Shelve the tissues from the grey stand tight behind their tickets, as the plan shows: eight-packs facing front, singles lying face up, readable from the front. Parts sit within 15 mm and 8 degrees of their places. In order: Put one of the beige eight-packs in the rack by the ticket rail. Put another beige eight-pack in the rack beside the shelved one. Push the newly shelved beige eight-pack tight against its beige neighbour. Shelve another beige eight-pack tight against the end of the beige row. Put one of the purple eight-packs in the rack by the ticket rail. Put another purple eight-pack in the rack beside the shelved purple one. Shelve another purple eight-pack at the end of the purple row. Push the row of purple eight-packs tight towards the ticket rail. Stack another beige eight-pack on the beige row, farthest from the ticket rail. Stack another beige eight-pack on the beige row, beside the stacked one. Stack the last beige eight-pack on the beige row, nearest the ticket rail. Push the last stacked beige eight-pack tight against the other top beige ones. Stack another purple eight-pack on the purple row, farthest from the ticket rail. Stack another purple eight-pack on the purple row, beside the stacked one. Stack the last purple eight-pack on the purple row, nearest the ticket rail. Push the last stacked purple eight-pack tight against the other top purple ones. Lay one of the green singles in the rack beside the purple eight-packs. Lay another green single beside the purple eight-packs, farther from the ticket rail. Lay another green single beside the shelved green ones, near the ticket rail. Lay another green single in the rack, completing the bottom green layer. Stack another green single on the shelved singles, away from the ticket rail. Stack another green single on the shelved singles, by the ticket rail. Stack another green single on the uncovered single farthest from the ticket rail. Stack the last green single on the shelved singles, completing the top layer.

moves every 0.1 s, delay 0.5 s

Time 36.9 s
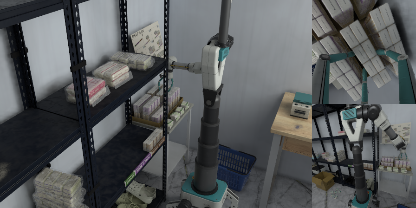C529 R518828895484598507493492599066t500465699i539524701m469521699e594742825

R500489498
hold
hold
hold
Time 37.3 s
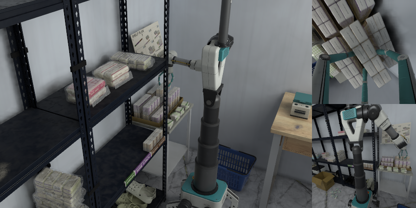C529 R518813895484598507493491599066t500465699i539524701m469522699e598740827

R511490493
R523483487e529500501
R540483479e549503496
R554488471501501500500e563505490
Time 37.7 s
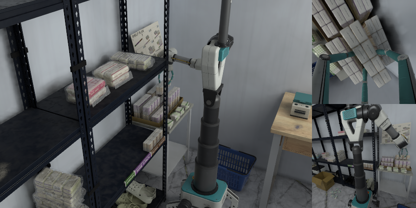C529 R518810895484598507493492599066t500465699i539524701m469522699e599740828

R565495464
R572497461501501500500
R576497459
R578497458500501500500
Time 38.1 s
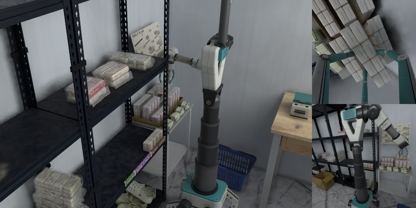C529 R520808894484599507493492599066t500465699i539524701m469522699e602740828

R579497458500502500500
R579498457
R579498457501502500500
R577498459
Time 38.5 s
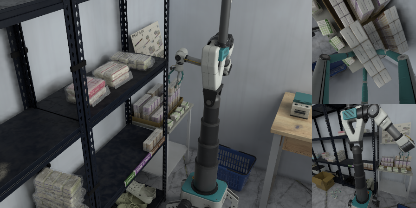C529 R541806883484598509494490599066t500465699i539524701m469522699e623742822

R568498464
R556498472500501499500
R536498481
R519498490
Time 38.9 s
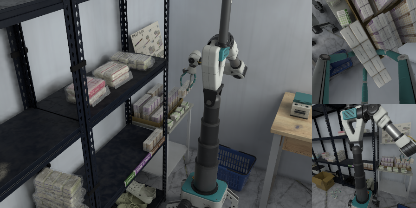C529 R565806870483598509496490599066t500465699i539524701m469522699e648742809

hold
hold
hold
R500499499
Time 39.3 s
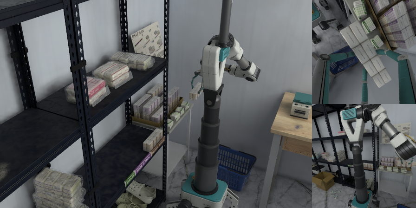C529 R586806859483598510497489599066t500465699i539524701m469522699e665739791

hold
hold
R499499499
R498500499
hold
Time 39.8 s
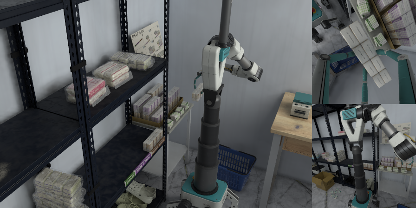C529 R589806857484598510497490599066t500465699i539524701m469522699e668737787

hold
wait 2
B500502500
B500509500
B500519500
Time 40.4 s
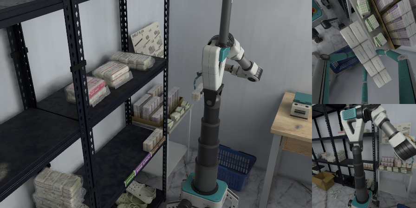C529 R589806857484598510497490599066t500465699i539524701m469522699e668738788

B500530499
B500540499
B500548499
B500554499
R499498498 B500560499
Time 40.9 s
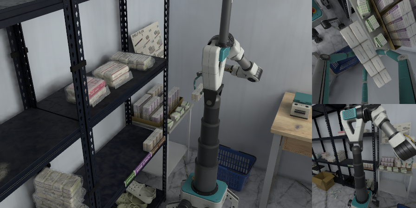C529 R588807856484598509497490599066t500465699i539524701m469522699e668738786

B500564498
B500567498
B500569499
B500570499
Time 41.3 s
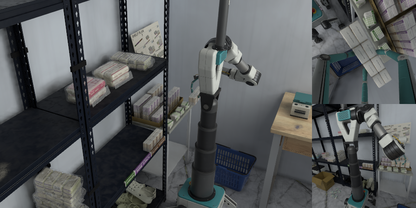C529 R581806842484598510497490599066t500465699i539524701m469522699e661738772

B500569498
B500565498
B500561499
B500555499
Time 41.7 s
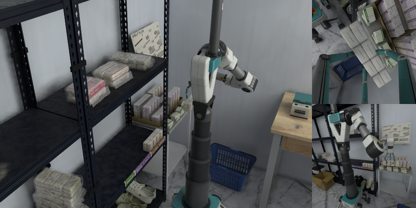C529 R568806814484598510498490599066t500465699i539524701m469522699e649738747

B500548499
B500539499
B500531499
B500521500
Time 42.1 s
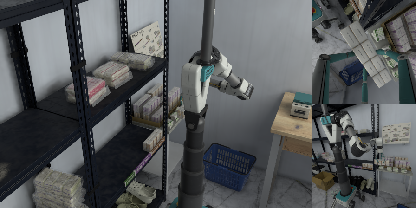C529 R555806788484598510498489599066t500465699i539524701m469522699e635738721

B500511500
hold
hold
hold
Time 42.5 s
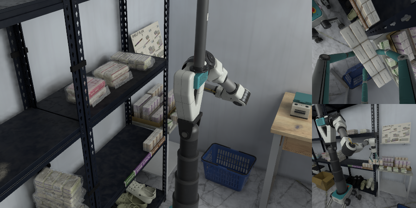C529 R547806771484598510499489599066t500465699i539524701m469522699e626738703

hold
hold
R497497494
R490497483
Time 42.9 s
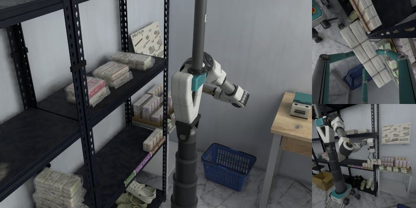C529 R545806768484598510499489599066t500465699i539524701m469522699e623737698

R481498468
R470499451
R462499438
R455500432500501500500
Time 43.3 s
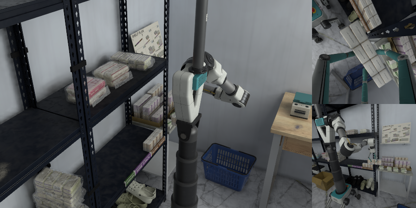C529 R545806769484598510499490599066t500465699i539524701m469522699e623738698

R450501433
R445505446
R440510463
R434516487
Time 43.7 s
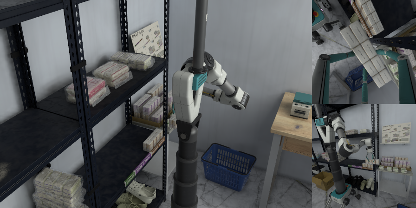C529 R539806759484598510499490599066t500465699i539524701m469522699e622739695

R429521507
R427524523e433523533
R427525531e431518534
R427525535500501501500e430513533
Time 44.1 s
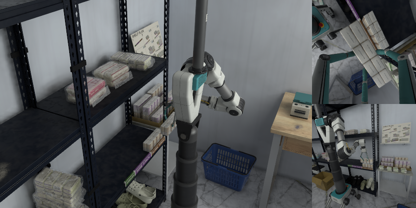C529 R526807741484598511499489599066t500465699i539524701m469522699e616747689

R430525535
R438525531
R450527526
R468534518
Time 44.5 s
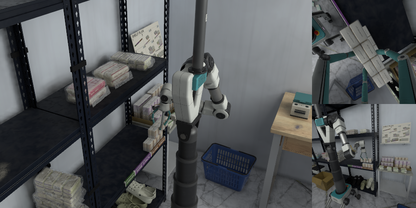C529 R502814742485598510500490599066t500465699i539524701m469522699e598756695

R483542511
R494547505
R500546503
R502538503
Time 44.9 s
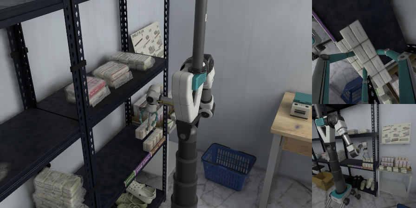C529 R481823753485598510500490600066t500465699i539524701m469522699e576760705

R502529503
R502517502
hold
R501502499
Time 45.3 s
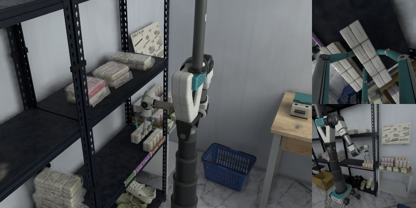C529 R475836757485598510501490600066t500465699i539524701m469522699e566760706

hold
hold
Rt500492500i507504500m487508500
Rt500488500i511506500m481511499
